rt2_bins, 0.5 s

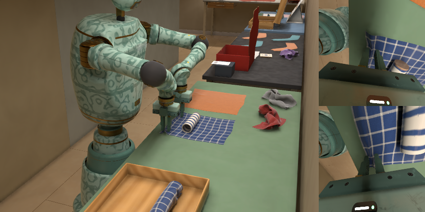R 329 -88 813, 0 0 -100, 100 0 0, 16. L 338 84 813, -1 0 -100, 100 -3 -1, 17. Base. Camera 805 -1463 1512, -32 87 -38, 94 34 0

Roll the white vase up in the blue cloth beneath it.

0 132 128 128 128 128 128 239 131 129 128 128 127 128 239 128 128 128
